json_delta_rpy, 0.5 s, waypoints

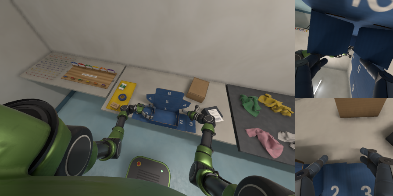R 622 -218 854, 64 12 -76, 2 -99 -14, 79, tips 0 -48 145, 12 48 147, -12 48 147. L 520 81 886, -2 -99 -12, 99 0 -12, 79, tips 0 48 145, 12 -48 146, -12 -48 146. Base. Head 15 55. Camera 100 18 1698, 55 15 -82, 26 -97 0

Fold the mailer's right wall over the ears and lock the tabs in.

{"right": {"position": {"x": -3.9, "y": -1.0, "z": -30.0}, "rotation": {"roll": -0.1, "pitch": 0.0, "yaw": -0.1}, "grip": 0.62, "thumb": {"thumb_x": 0.0, "thumb_y": 0.2, "thumb_z": 0.0}, "index": {"index_x": 0.0, "index_y": -0.4, "index_z": 0.0}, "middle": {"middle_x": 0.0, "middle_y": -0.3, "middle_z": -0.4}}, "left": {"position": {"x": -0.1, "y": 0.9, "z": -6.0}, "rotation": {"roll": 0.0, "pitch": 1.2, "yaw": 0.3}, "grip": 0.66, "thumb": {"thumb_x": 0.0, "thumb_y": 6.5, "thumb_z": -0.9}, "index": {"index_x": 0.0, "index_y": 3.8, "index_z": 0.5}, "middle": {"middle_x": 0.0, "middle_y": 0.1, "middle_z": 0.2}}, "base": {"forward": 0.2, "left": -0.5, "turn_left": 0.0}, "head": {"pan": 0.2, "tilt": 0.1}}
